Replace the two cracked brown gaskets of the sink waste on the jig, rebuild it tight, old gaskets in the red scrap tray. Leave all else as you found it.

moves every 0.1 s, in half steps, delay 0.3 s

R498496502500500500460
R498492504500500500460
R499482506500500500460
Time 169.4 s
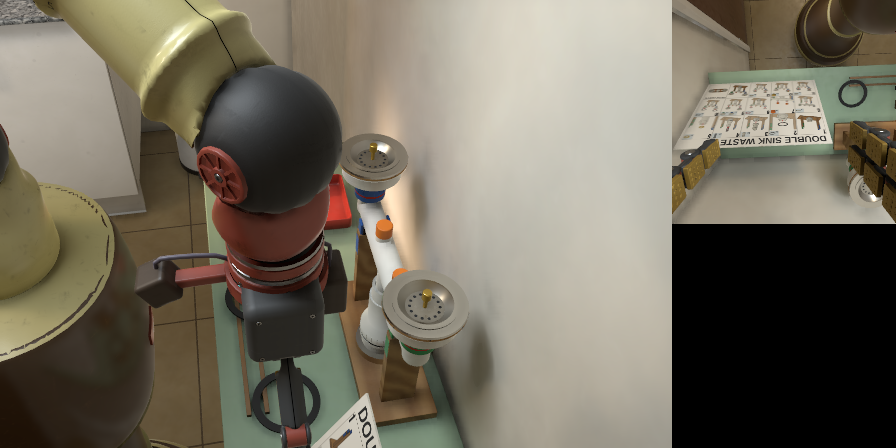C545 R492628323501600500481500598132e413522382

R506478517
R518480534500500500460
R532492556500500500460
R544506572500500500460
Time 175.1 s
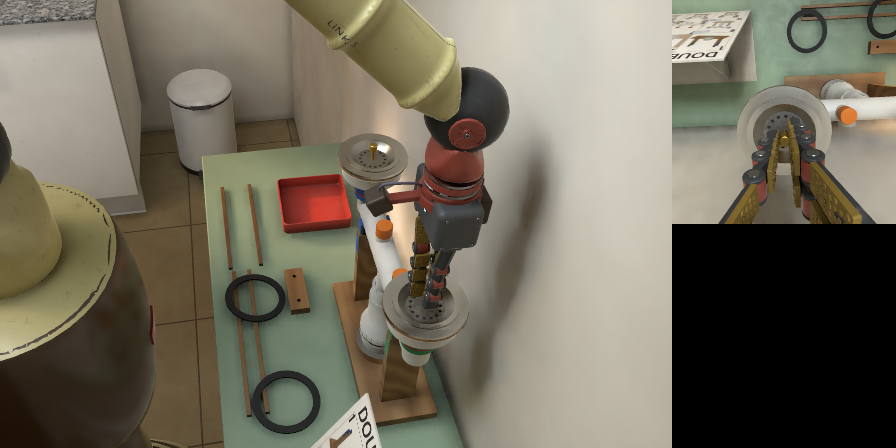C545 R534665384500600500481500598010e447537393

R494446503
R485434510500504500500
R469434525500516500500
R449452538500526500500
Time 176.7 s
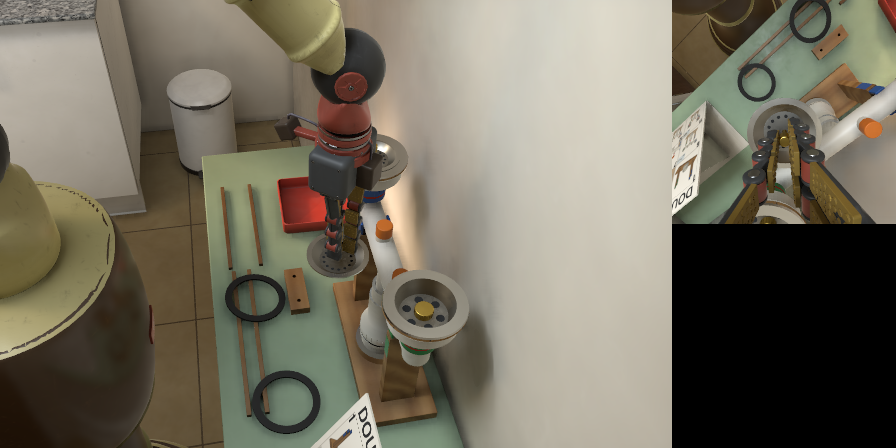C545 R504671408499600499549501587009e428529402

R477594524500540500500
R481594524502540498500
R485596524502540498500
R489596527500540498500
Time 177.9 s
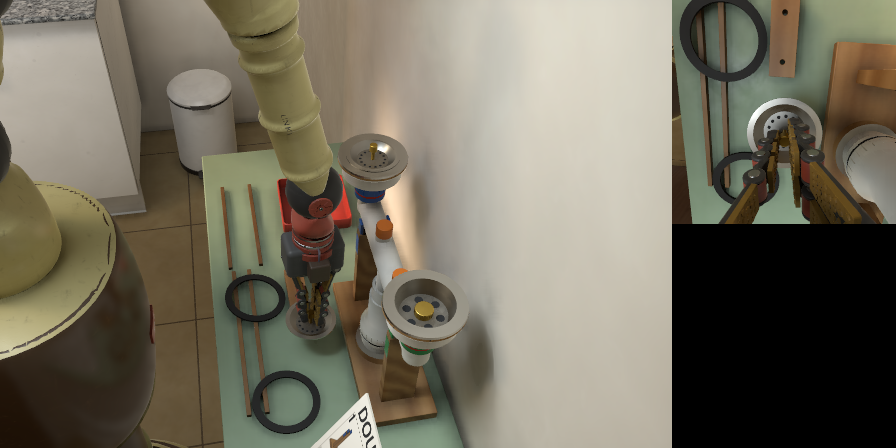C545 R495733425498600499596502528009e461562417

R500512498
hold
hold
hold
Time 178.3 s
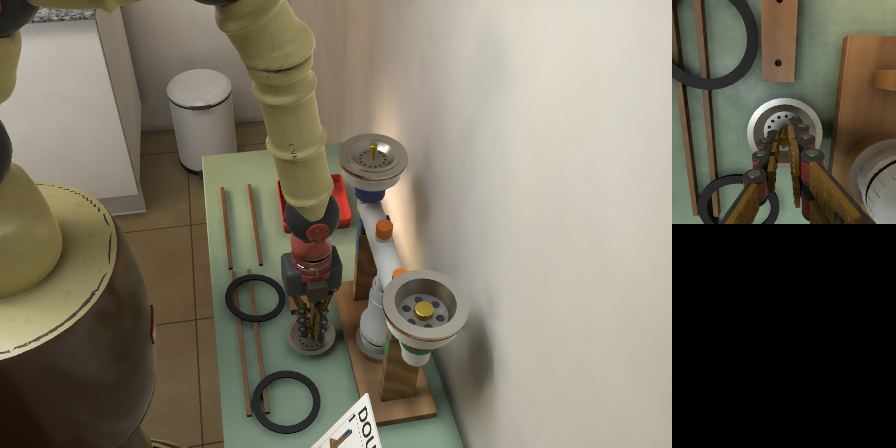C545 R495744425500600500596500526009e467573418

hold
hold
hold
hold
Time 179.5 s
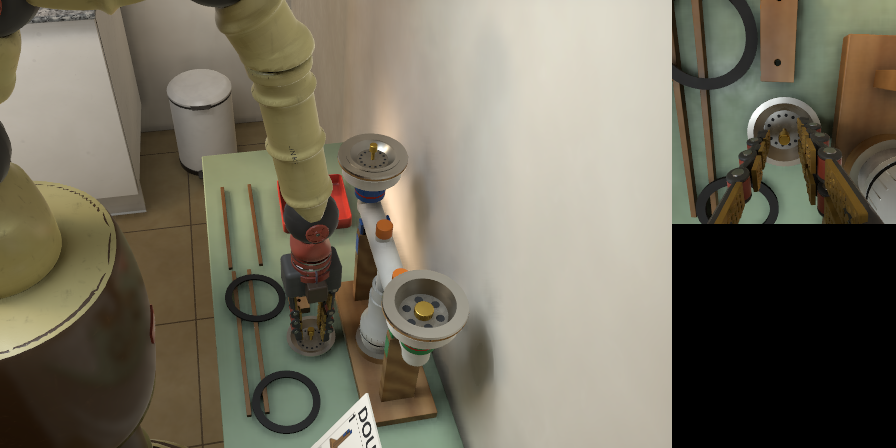C545 R495744425500600500596500527031e468573419

R498474498
R500450496
R501428494500502500500
R502408486500506500500
R502396480500512502500
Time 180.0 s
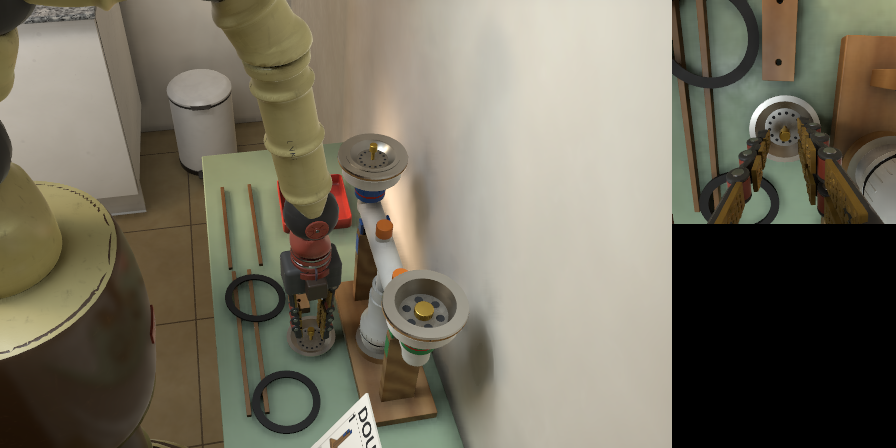C545 R495741425500600500596500527031e467571418

R505390472500516502500
R510390467500520502500
R514394463500522502500
R518394464500524502500
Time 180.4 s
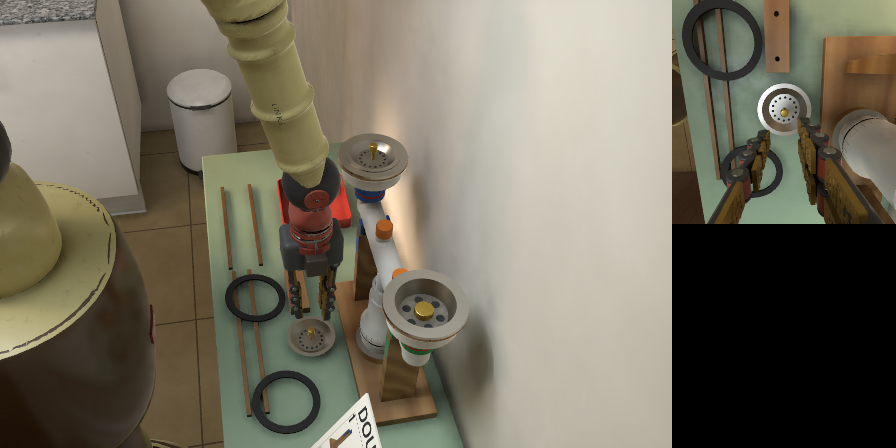C545 R495722422500600500598500521031e458558414

R522394464500524502500
R524394465500524500500
R528396463500524500500
R531396461498524502500
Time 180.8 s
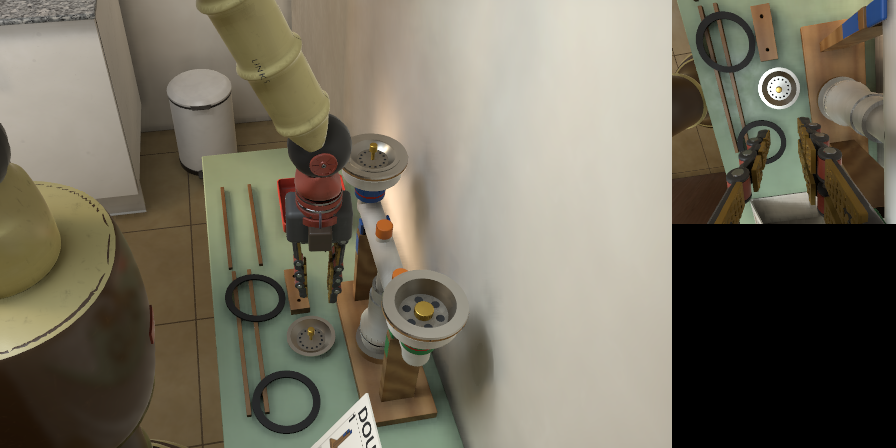C545 R498700415500600500600500506031e445543408

R533398460498524502500
R535402456500524502500
R542406453500524502500
R550412448500526502500
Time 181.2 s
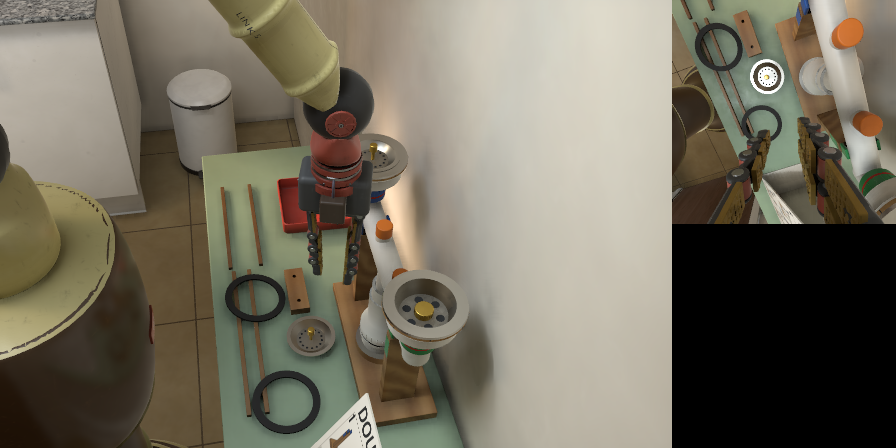C545 R504679408500600500599500489031e434533403

R563428443498526500500
R574444438498526500500
R580464439498524500500
R579484443500522500500
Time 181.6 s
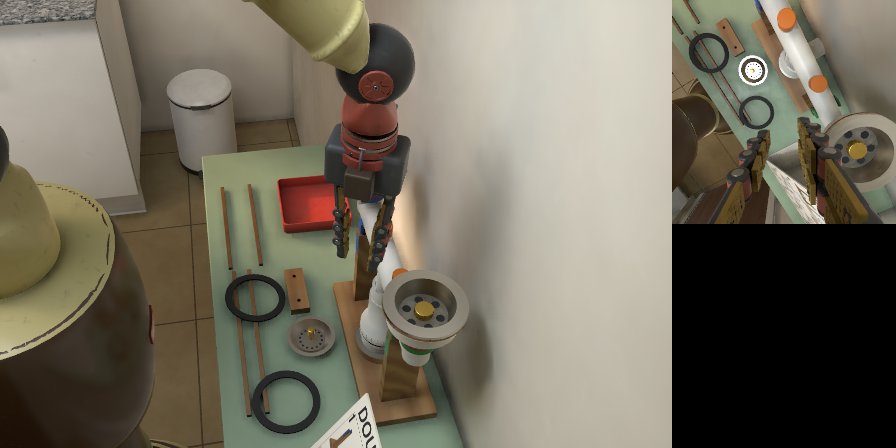C545 R514661398500600501596500471031e429529399

R562506455500516500500
R542524469
R518528486498504498500
R502522496
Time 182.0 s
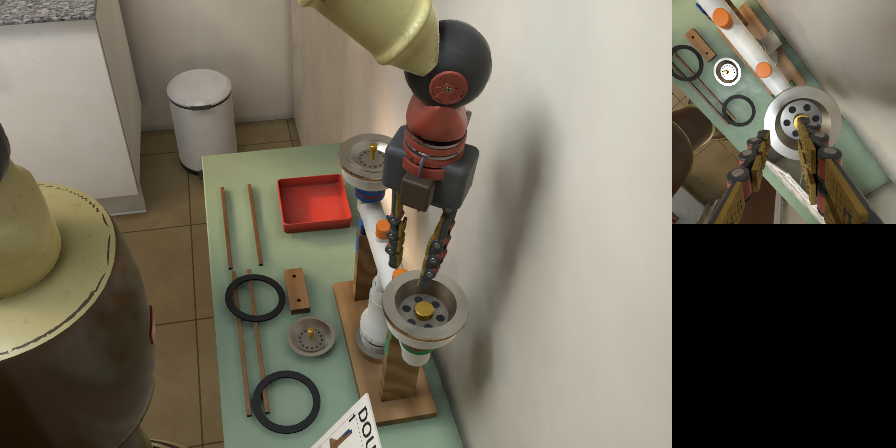C545 R530655387499600501590501456031e438531395

R496510502
hold
hold
hold
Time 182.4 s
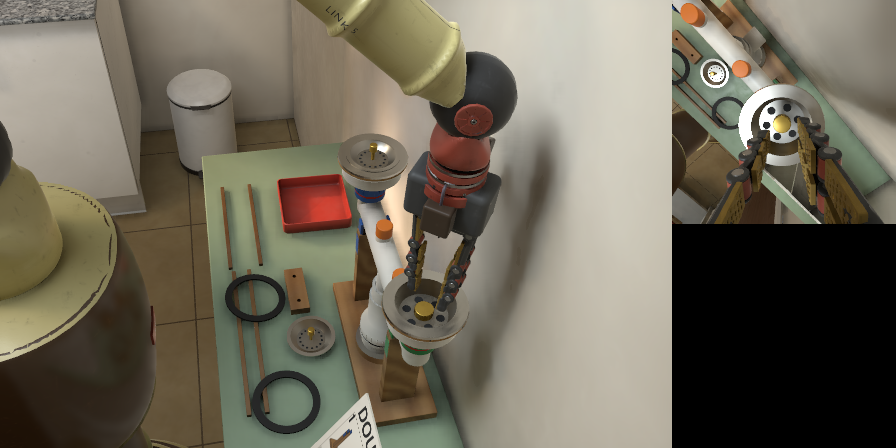C545 R534661383500600500589500453031e445535393

hold
hold
R496496502
R496496504
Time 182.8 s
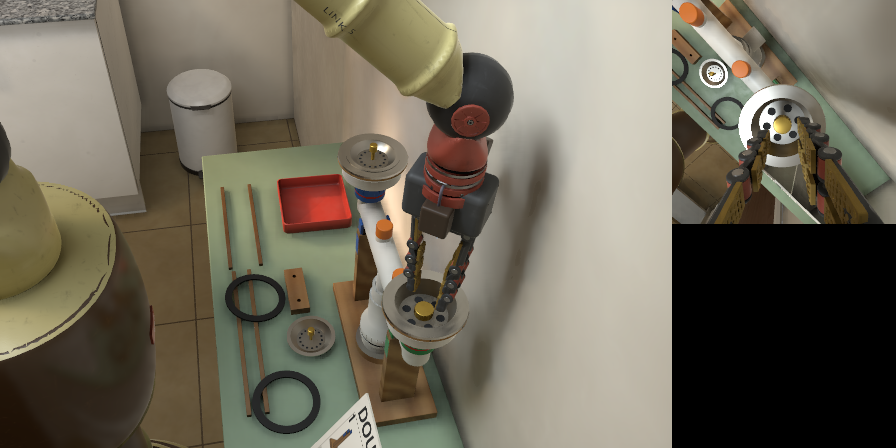C545 R534661384500600500589500454031e445536393

hold
hold
hold
R496506500
R496518500
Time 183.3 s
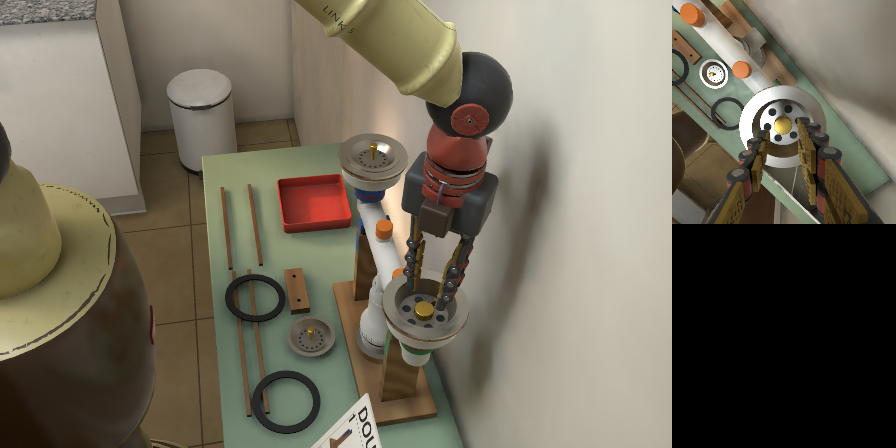C545 R534661384500600500589500454031e445535393

R494534501
R496542502
R496536502
R498524500
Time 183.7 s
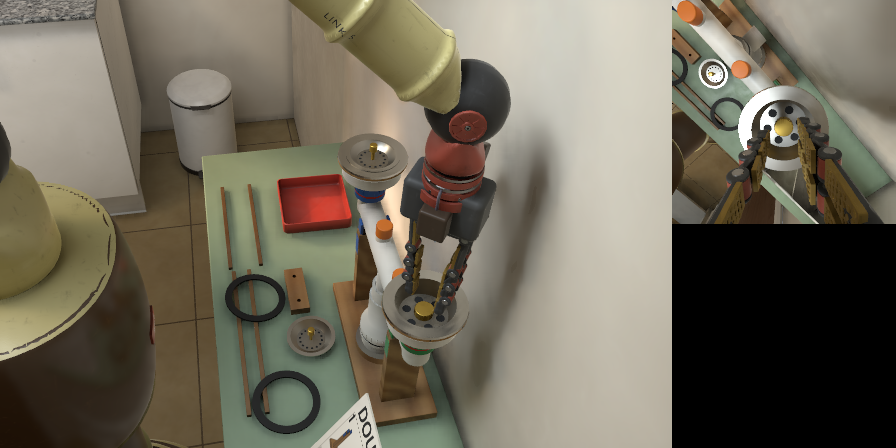C545 R534664384500600500589500454031e446536393

hold
hold
hold
R496498500500500500483
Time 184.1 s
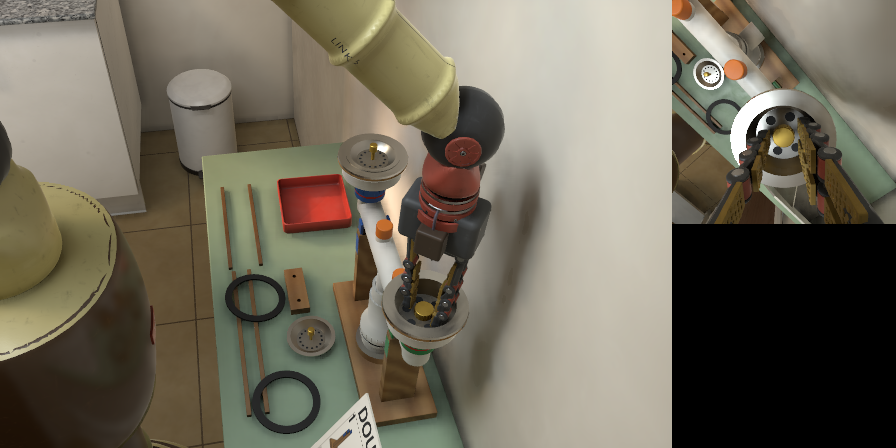C545 R534671384500600500589500454031e449539393

R498498500
hold
hold
hold
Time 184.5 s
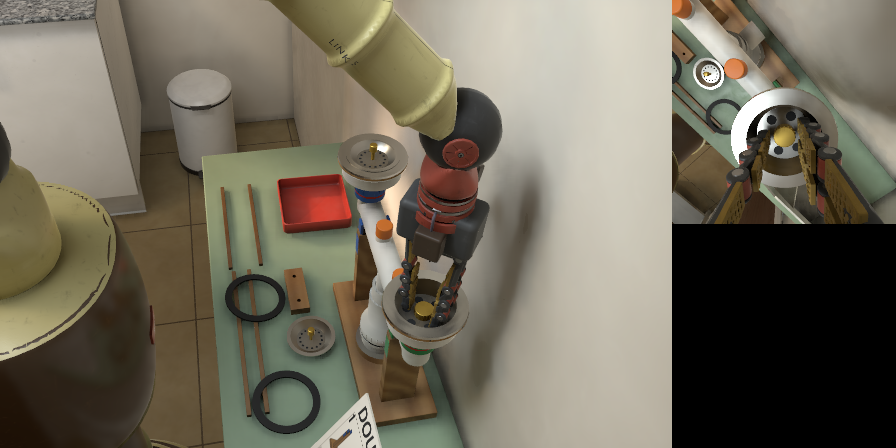C545 R533671384500600500589500454031e449539393

hold
hold
hold
hold
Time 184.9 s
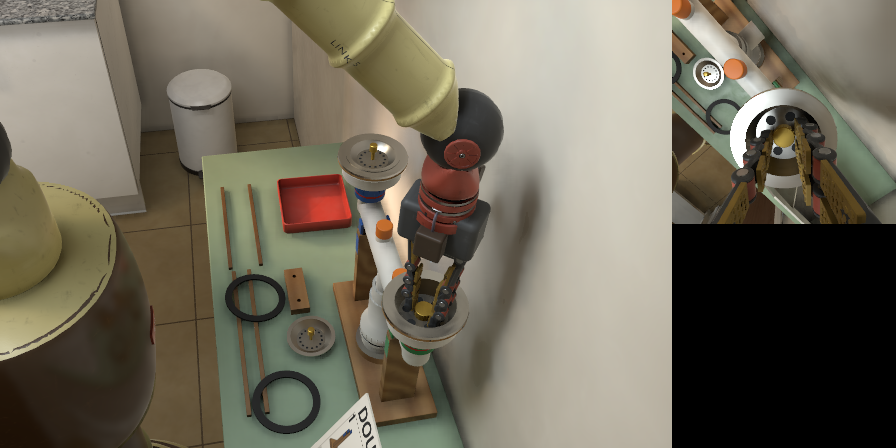C545 R533671384500600500589500454023e449539393

hold
R498496502500498500490
hold
hold
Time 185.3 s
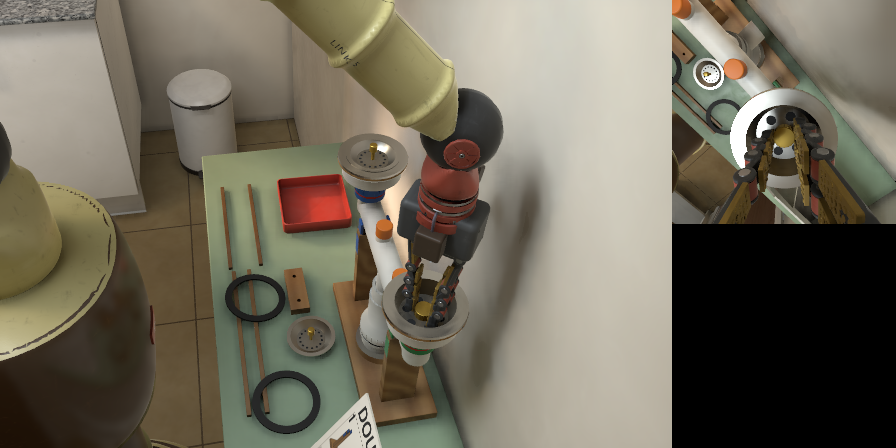C545 R533671384500600500588500453022e449539393

hold
hold
hold
R498496500500454500500
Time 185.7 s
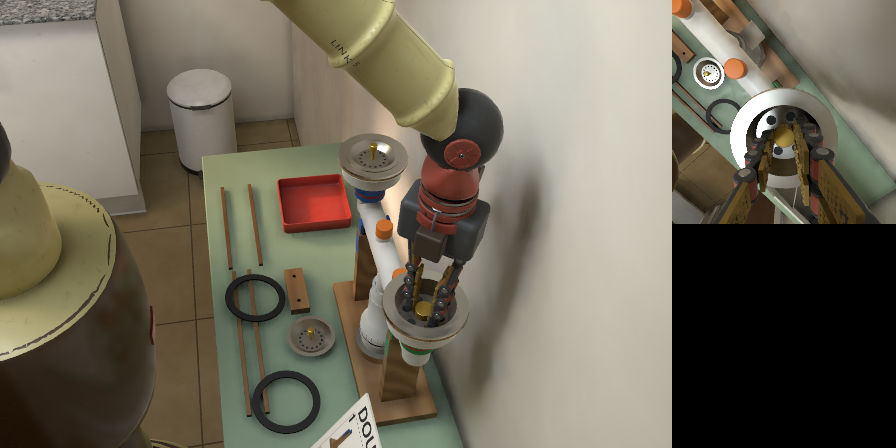C545 R533671384500600500589500454022e449539393

R498496500500410500500
R498496502502386500500
R498496502502386500500
R498496502502384500500
R498496502500384500500
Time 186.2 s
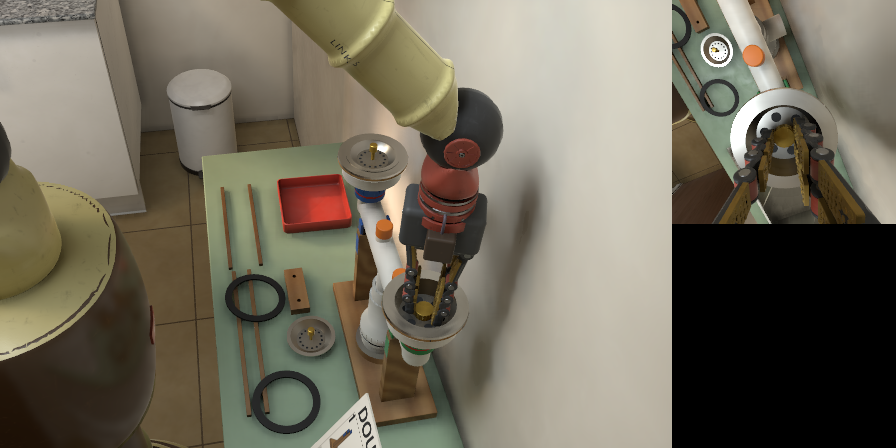C545 R533671384500600500600500492022e449539393

R496496502500384500500
R496496502502386500500
R496496502502386500500
R496496502502384500500
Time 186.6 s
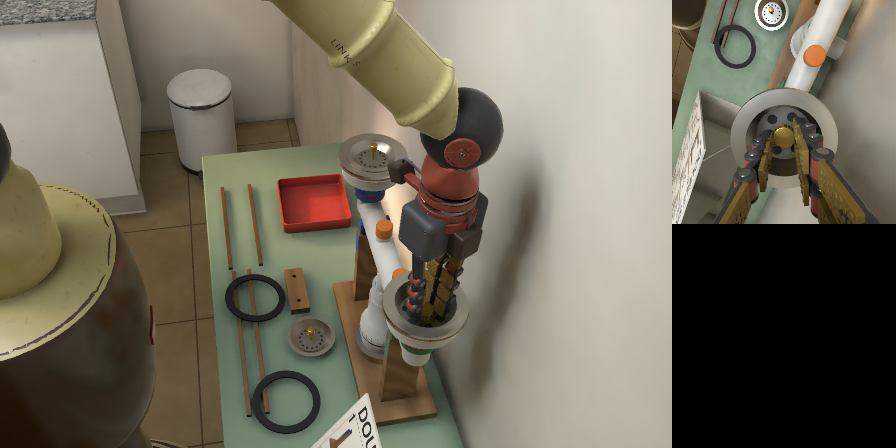C545 R534671384500600500574500568022e449539393

R496496502502384500500
R496496502502386500500
R496496502502386500500
R496496500502384502500
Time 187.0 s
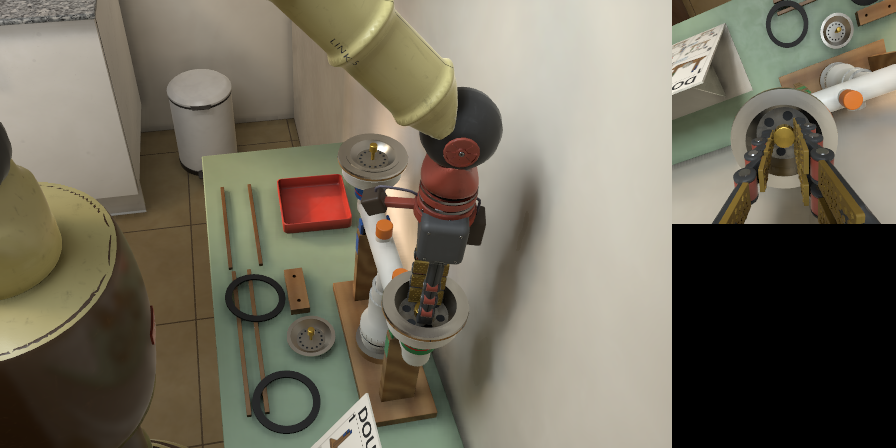C545 R534671384500600499501501600022e449539393

R496496500502384502500
R496496500502384502500
R496498500502386500500
R496498500500386502500
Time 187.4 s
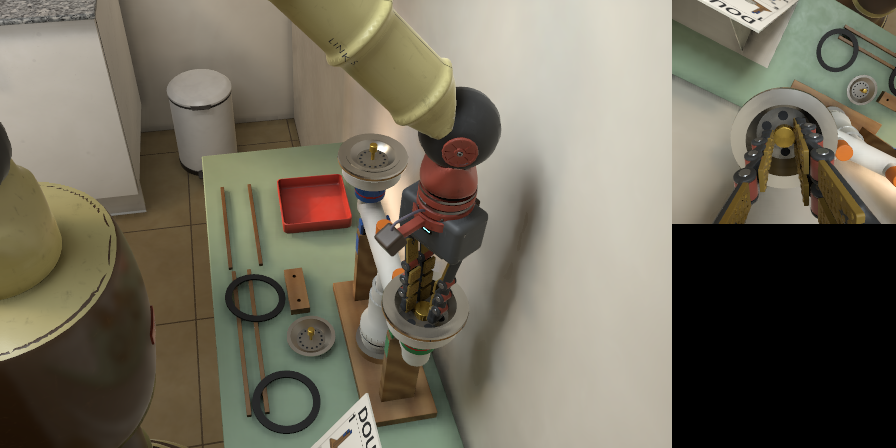C545 R534671384501600500428501569022e448539393

R496498500500384502500
R496498500500384500500
R496498500500384500500
R496498500500392502500
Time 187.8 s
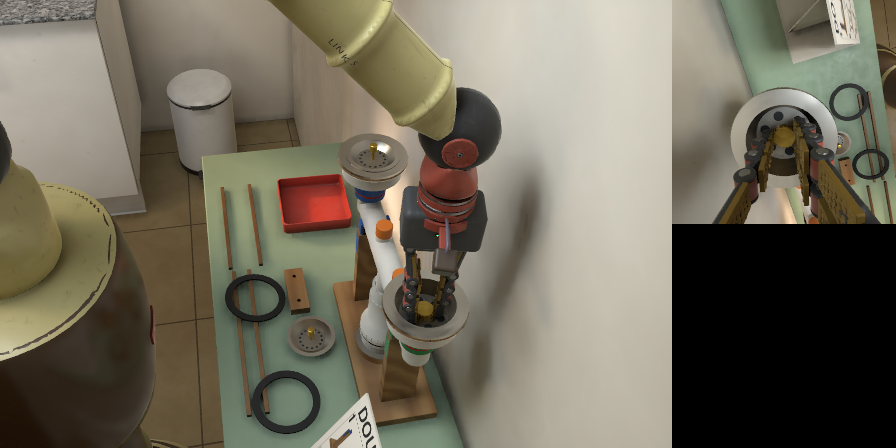C545 R534671384501600500400501505022e449539393

R498498500500430502500
hold
R498498500500496500500
hold
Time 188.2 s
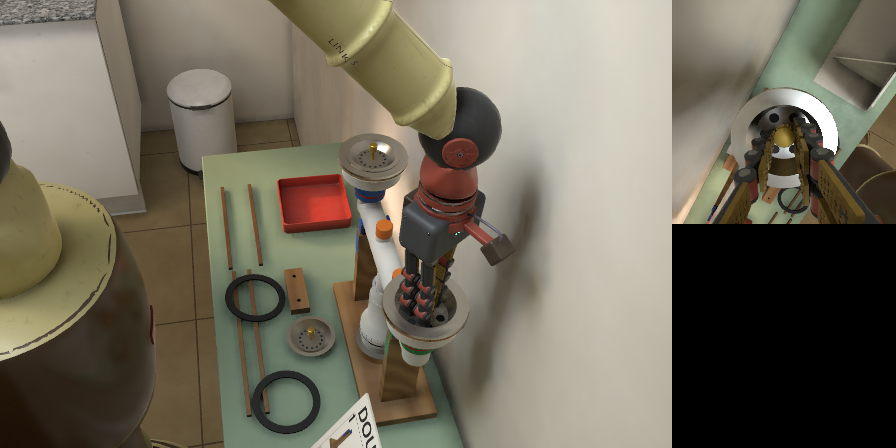C545 R533671384500600500432500426022e449539393

hold
R496498500500500500510
R496498500500500500509
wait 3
R498496500
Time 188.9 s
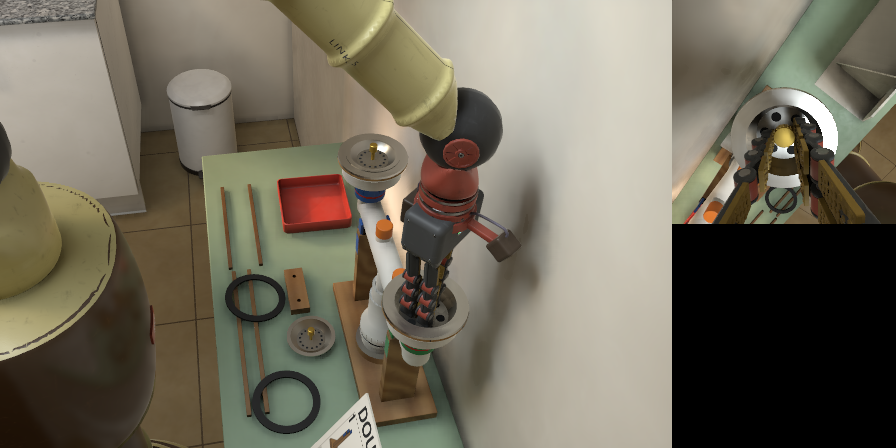C545 R533671384500600500436500423022e449539393

R498496500500508500500
R498496500500546500500
R498496500498586500500
R498496502498610500500
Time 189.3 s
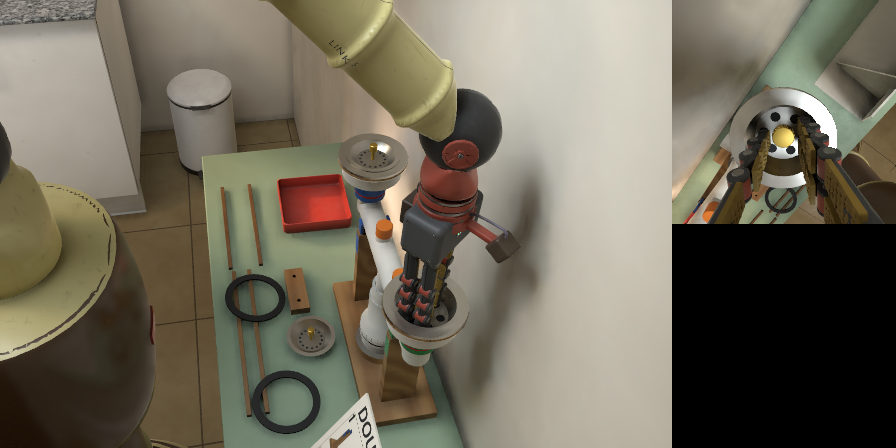C545 R533671384500600500436500423031e449539393

R498496502498614500500
R498496502500616500500
R498496500500616500500
R498498500498614500500
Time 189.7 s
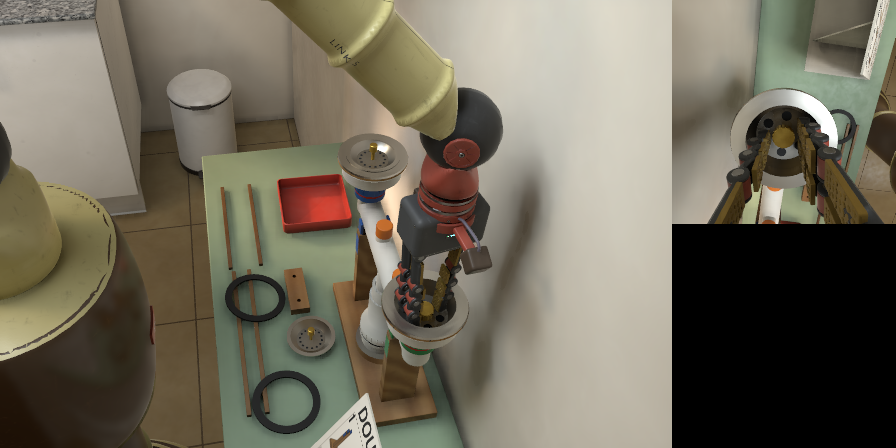C545 R533671384500600500404500474031e449539393

R498498500498614500500
R498498500498614500500
R496496500500616498500
R496496500500616498500
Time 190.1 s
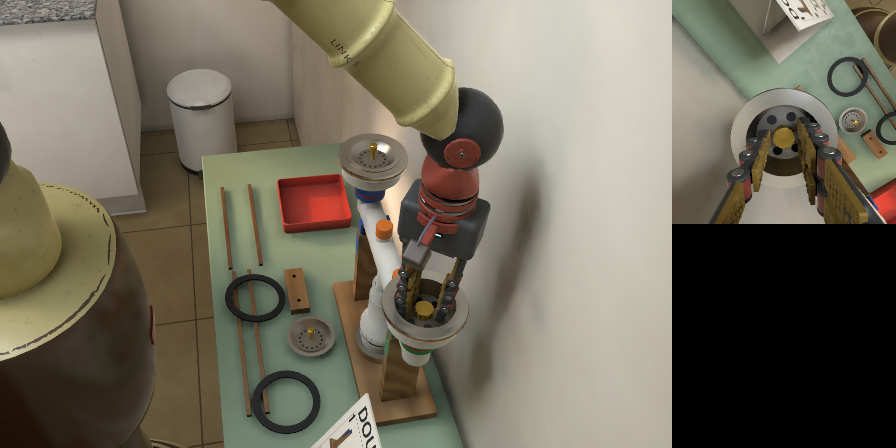C545 R533671384500600500415500552031e449539393

R496496500500616500500
R498496500500614500500
R498496502498614500500
R498496502498614500500
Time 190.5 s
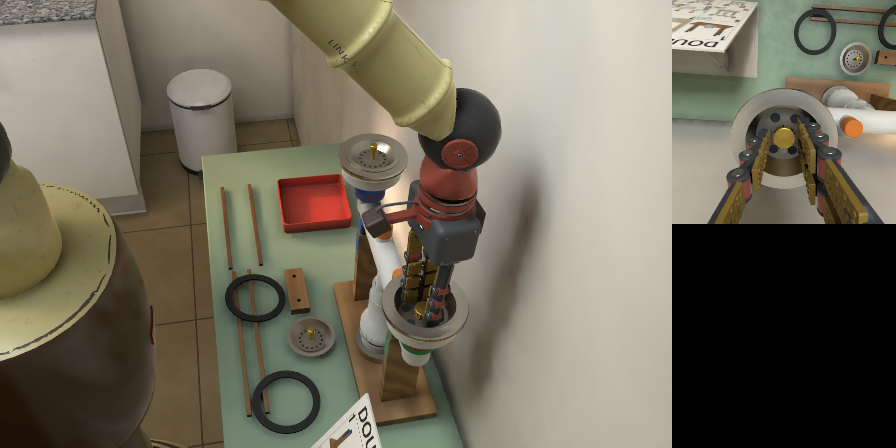C545 R533671384500600500480500598031e449539393

R498496502500616500500
R498498500500616500500
R496498500500614500500
R496496500500614500500
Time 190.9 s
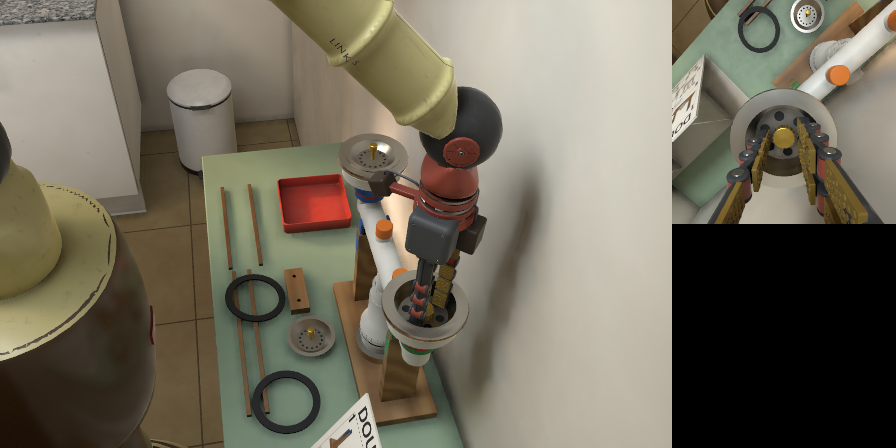C545 R533671384500600499549500587031e449539393

R498496500498616500500
R498496500498616500500
R498498502500608500500
R496496502500570498500
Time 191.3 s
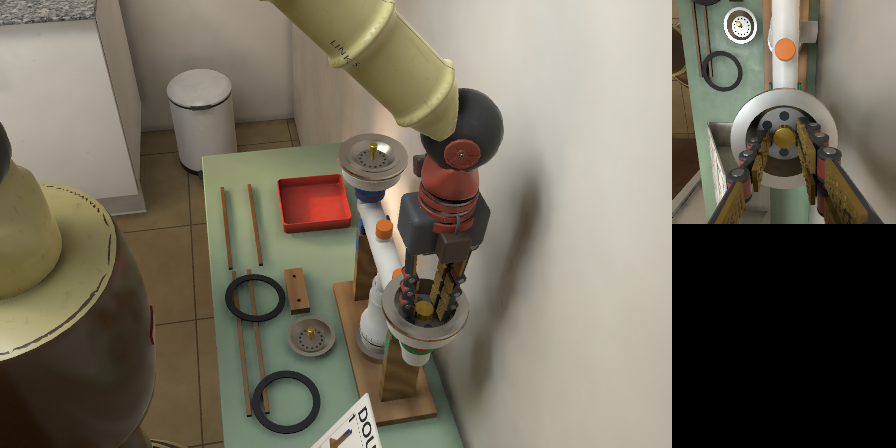C545 R533671384500600500597500524031e449539393

hold
hold
R498498500500500500483
hold
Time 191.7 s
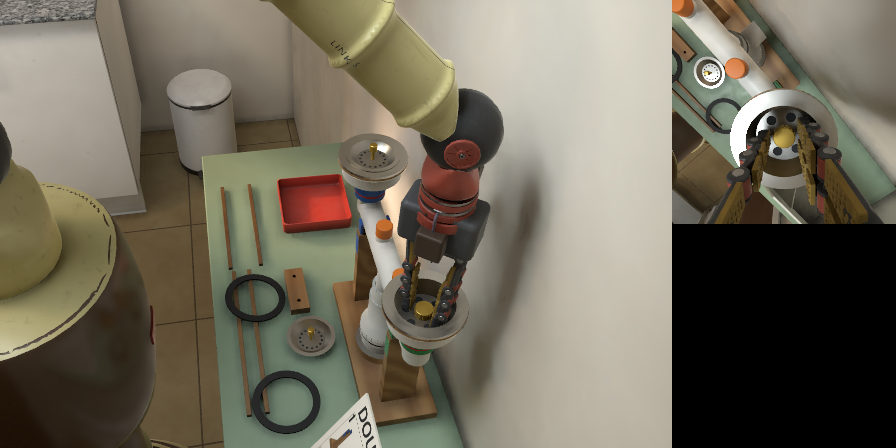C545 R533671384500600500589500454031e449539393

hold
hold
hold
hold
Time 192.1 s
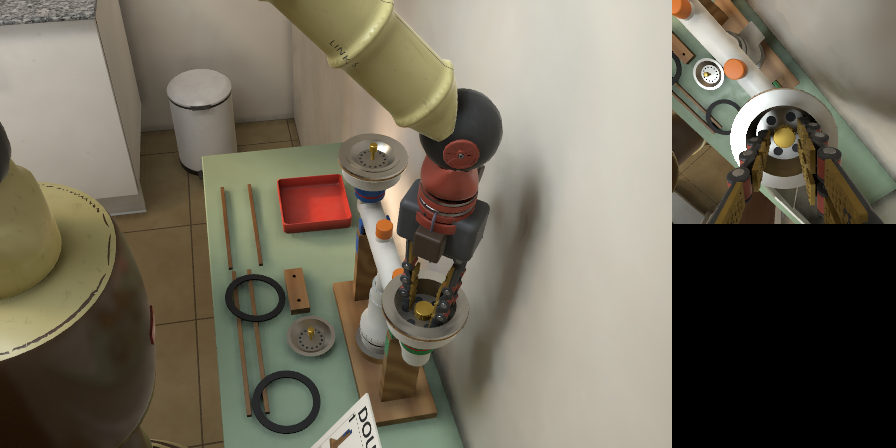C545 R533671384500600500588500453029e449539393

hold
hold
R498496500500492500500
R498496500500454500500
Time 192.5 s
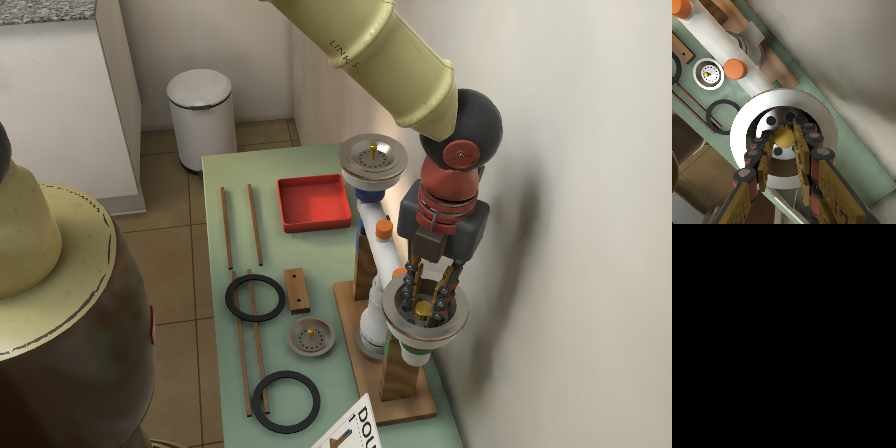C545 R533671384500600500589500453023e449539393

R498496500500412500500
R498496500500390500500
R498496500500386500500
R498496500502384500500
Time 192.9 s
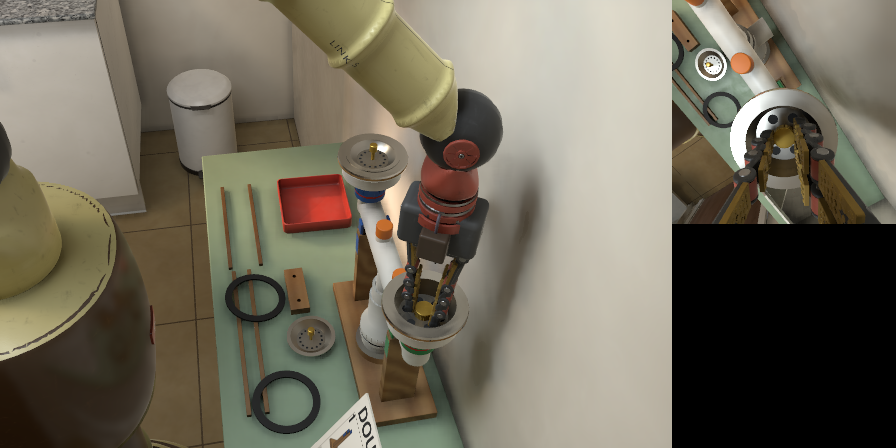C545 R533671384500600500596500473022e449539393

R498496500502384500500
R498496500500386500500
R498496502500386500500
R498496502500384500500
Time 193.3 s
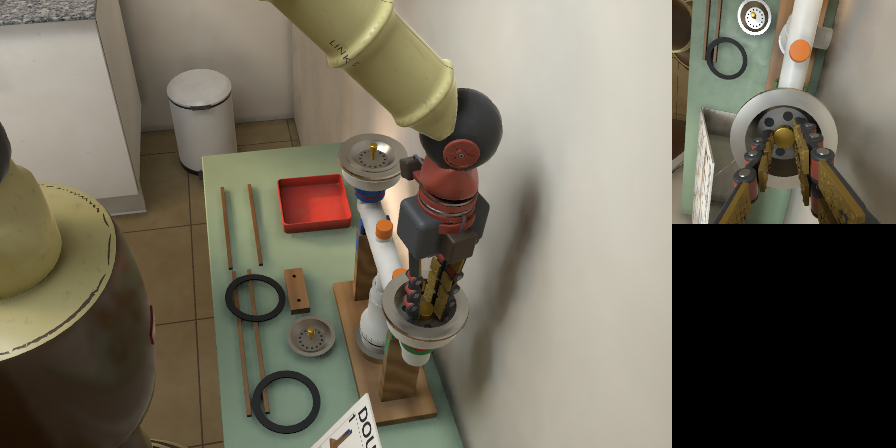C545 R533671384500600500586500552022e449539393

R498496502502384500500
R496496502502384500500
R496496502502386500500
R496496502502386500500
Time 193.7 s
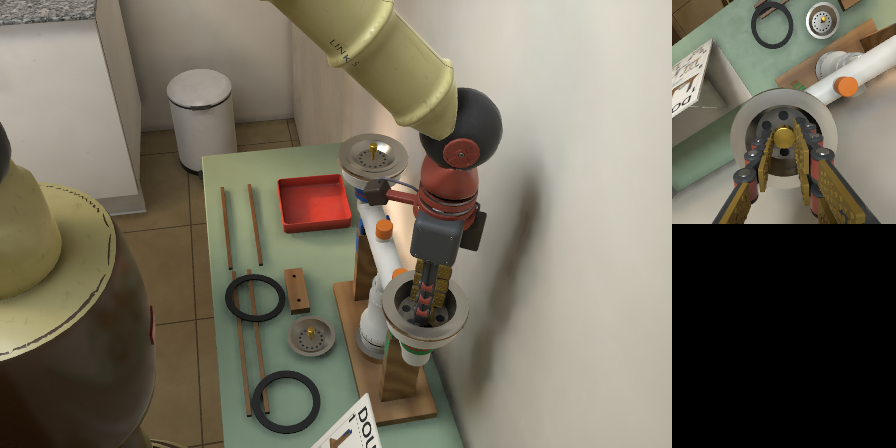C545 R534671384500600500521500598022e449539393

R496496502502386500500
R496496502502384500500
R496496500502384500500
R496496500500384500500
